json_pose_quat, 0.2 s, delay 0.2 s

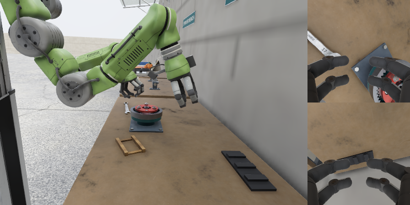R 547 -352 198, 40 -13 -91, 48 87 8, 25, tips 18 -21 131, 18 21 130, -18 20 131, -18 -20 131. L 484 131 104, 36 -8 -93, 61 -73 30, 31, tips 18 24 131, 18 -24 131, -18 -24 130, -18 24 130. Base. Camera 258 -848 346, 31 91 -26, 95 -31 5
{"right": {"position": [0.547, -0.352, 0.198], "rotation": [0.216, 0.252, 0.943, -0.013], "gripper": 0.025, "thumb": [0.018, -0.021, 0.131], "index": [0.018, 0.021, 0.130], "middle": [-0.018, 0.020, 0.131], "ring": [-0.018, -0.020, 0.131]}, "left": {"position": [0.484, 0.131, 0.104], "rotation": [0.104, 0.917, 0.353, 0.157], "gripper": 0.031, "thumb": [0.018, 0.024, 0.131], "index": [0.018, -0.024, 0.131], "middle": [-0.018, -0.024, 0.130], "ring": [-0.018, 0.024, 0.130]}, "base": [0.000, 0.000, 0.000]}

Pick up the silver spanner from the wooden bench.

{"right": {"position": [0.547, -0.352, 0.197], "ring": [-0.018, -0.020, 0.130]}, "left": {"position": [0.471, 0.221, 0.063], "rotation": [0.048, 0.800, 0.596, 0.047]}}
